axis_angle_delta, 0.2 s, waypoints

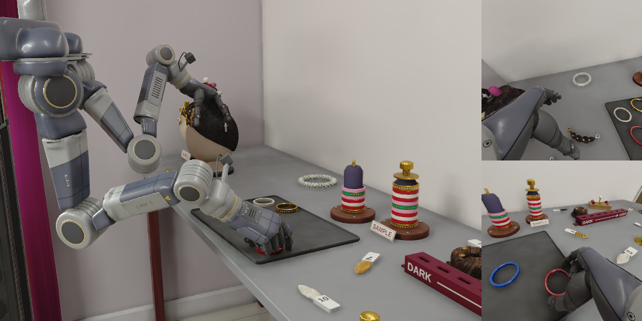R 508 -291 780, 30 46 -84, 83 -55 0, 44, tips 15 6 124, 15 87 125, 6 44 74, -10 40 66, -21 39 59. L 474 220 982, 16 -30 -94, -88 -48 0, 96, tips 15 12 123, 21 -106 124, 4 -106 125, -13 -107 122, -28 -104 102. Base. Camera 228 -1309 1209, 21 95 -22, 98 -22 -3

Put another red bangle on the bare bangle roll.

right position: 0.0 0.0 -0.4; gripper: 3.7; thumb: 0.0 0.5 0.0; index: 0.0 -0.5 0.0; middle: 0.0 0.0 0.0; ring: 0.0 0.0 0.0; little: 0.0 0.0 0.0
left position: 0.0 0.0 0.0
base: 0.0 0.0 0.0
